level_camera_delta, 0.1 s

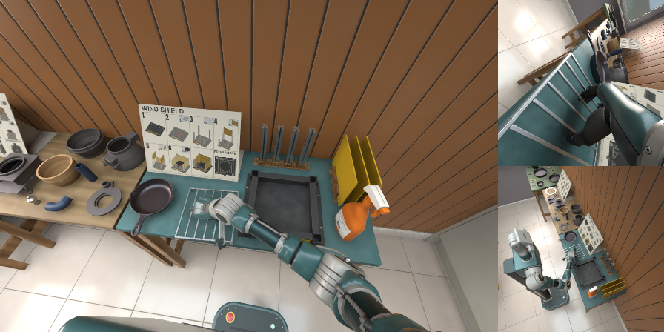R -155 735 333, 4 92 39, -100 0 10, 70, tips 15 4 124, 24 88 125, 6 90 125, -10 40 65, -21 39 59. Base. Camera 1560, 0 79 61, 100 0 0

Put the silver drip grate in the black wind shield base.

R500500500500500500483t501518499i499491500m500491499r500500496l501500496
